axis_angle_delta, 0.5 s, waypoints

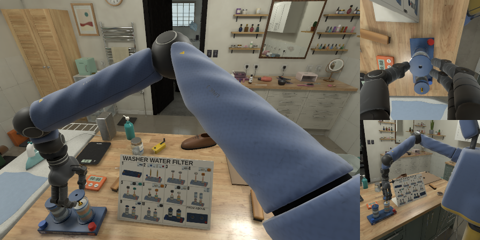R 653 277 187, 0 1 -100, -93 38 0, 48, tips 0 -36 176, 15 36 178, -15 35 178. Base. Camera 145 -24 780, 83 -22 -51, -25 -97 0

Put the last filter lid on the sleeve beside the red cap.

position: -0.3 0.3 -2.5; gripper: 3.4; thumb: 0.0 0.9 -0.2; index: 0.0 -0.9 -0.2; middle: 0.0 -0.8 -0.2
